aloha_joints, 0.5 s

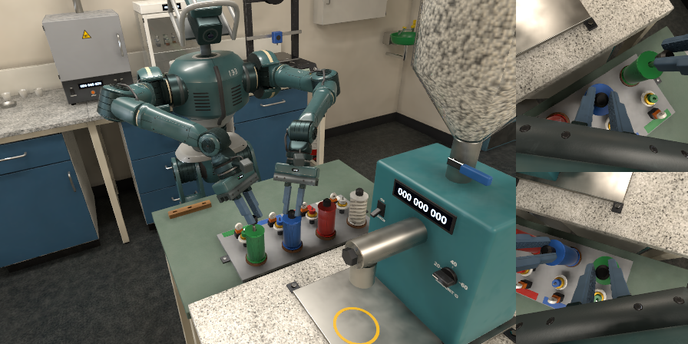R joints 106 25 -117 75 -79 47 18, 640 -102 162, 43 25 -87, 51 -86 0, 21. L joints 95 15 -102 65 -84 51 5, 640 6 141, 37 -36 -85, -70 -71 0, 21. Torso joints 411. Base. Camera 1327 -368 709, -80 33 -50, 41 91 -5
[1.652, 0.266, -1.783, 1.132, -1.462, 0.890, 0.088, 0.19, 1.857, 0.436, -2.039, 1.311, -1.386, 0.815, 0.319, 0.19, 0.411, 0.000, 0.000, 0.000]

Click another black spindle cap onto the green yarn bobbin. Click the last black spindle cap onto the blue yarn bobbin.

[1.630, 0.246, -1.789, 1.097, -1.457, 0.898, 0.068, 0.00, 1.851, 0.432, -2.035, 1.297, -1.379, 0.819, 0.308, 0.00, 0.409, 0.000, 0.000, 0.000]
